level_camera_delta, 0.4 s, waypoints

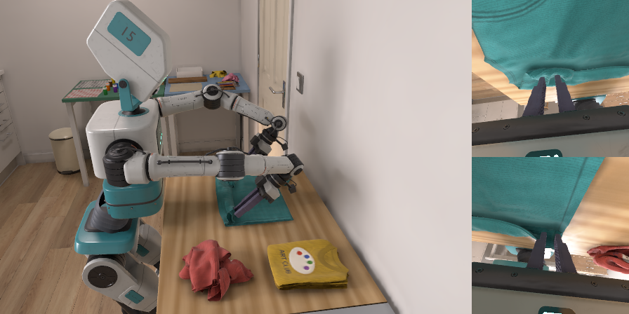R -5 755 1131, -73 67 -9, 12 1 -99, 18. L 6 732 1415, -63 77 -8, 13 0 -99, 21. Base. Camera 795, -1 43 90, 100 2 0

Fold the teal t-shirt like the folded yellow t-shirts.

R520495505502500488503 L525500505502500486500 B499500500
